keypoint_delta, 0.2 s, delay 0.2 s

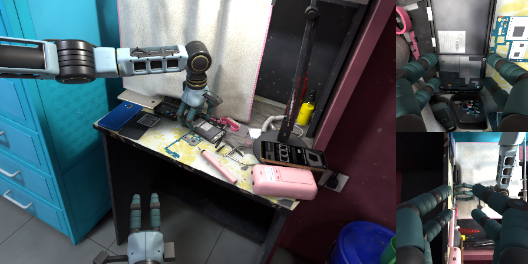R -62 513 390, -14 -1 99, 0 -100 -1, 25, tips 19 -21 131, 19 21 131, -19 21 131, -19 -21 131. L 44 535 751, 7 99 10, -65 12 -75, 59, tips 19 38 131, 19 -38 131, -19 -38 131, -19 38 131. Camera 560, 6 61 79, 100 -10 0

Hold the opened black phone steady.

R500500500t500500500i500500500m500500500r500500500 L500504501503499502497500495t500500500i500505501m500505500r500499500
